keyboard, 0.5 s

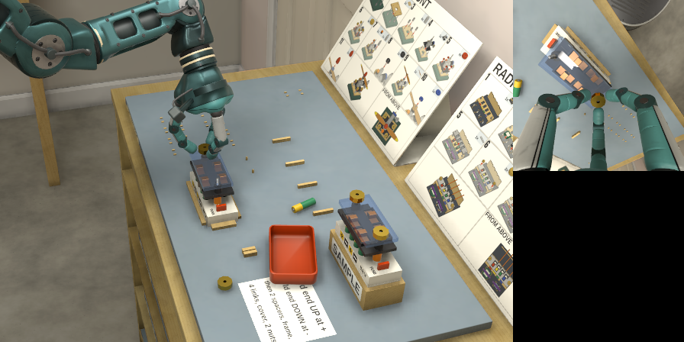R -76 799 1123, 0 100 1, -57 -1 82, 27, tips 0 -22 151, 19 11 151, -19 11 152. Base. Camera 1737, 1 61 80, 100 -2 0

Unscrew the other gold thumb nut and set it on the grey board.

> d1 e35 z4 thumb 0 -1 0 index 0 0 1 middle -1 1 1
